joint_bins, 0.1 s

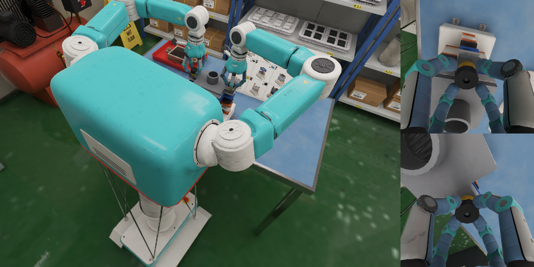R joints 96 40 -77 100 100 -87 148, 427 -80 226, 0 0 -100, 36 -93 0, 24, tips 0 -19 123, 18 0 123, 0 18 122, -18 0 123. L joints 89 42 -69 107 -83 93 147, 404 95 228, 0 0 -100, 43 90 -1, 35, tips 0 24 124, 25 0 123, 0 -25 123, -25 0 123. Torso joints 456. Base. Camera -269 -366 836, 53 31 -79, 58 -81 6

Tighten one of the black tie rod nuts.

128 128 128 128 129 128 143 51 128 127 128 129 128 128 128 129 128 126 128 128 128 128 128 128 128 127 142 53 128 126 128 127 128 128 128 129 128 130 128 128 128 128 128 128
